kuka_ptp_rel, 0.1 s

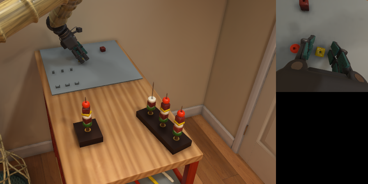R joints 113 -13 56 99 78 64 125, 646 282 38, 51 -8 -86, -15 -99 0, 52. Torso joints 632. Base. Camera 305 -1060 803, 37 72 -59, 91 -42 5

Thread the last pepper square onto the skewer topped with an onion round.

GRIP(27.0)
